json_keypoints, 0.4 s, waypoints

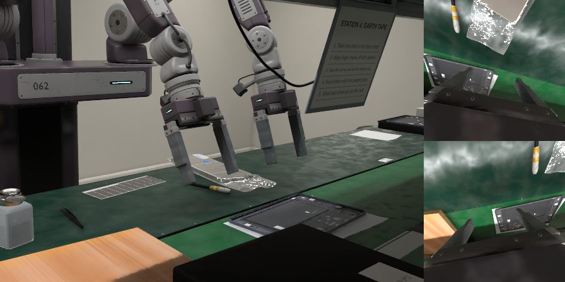R 527 42 84, 45 2 -89, -5 100 0, 110. L 523 284 84, 33 2 -94, -6 100 0, 110. Camera 1165 -596 332, -69 69 -20, 70 71 3
{"right": {"points": [472.3, 39.3, 191.3, 530.1, -23.0, 84.7, 523.5, 106.5, 84.2]}, "left": {"points": [483.9, 281.9, 197.8, 519.7, 348.7, 84.4, 527.1, 219.3, 84.6]}}

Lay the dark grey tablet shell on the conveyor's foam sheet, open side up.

{"right": {"points": [471.5, 37.7, 191.5, 529.2, -24.7, 84.8, 522.8, 104.8, 84.4]}, "left": {"points": [484.2, 281.9, 197.5, 520.0, 348.7, 84.1, 527.4, 219.3, 84.3]}}
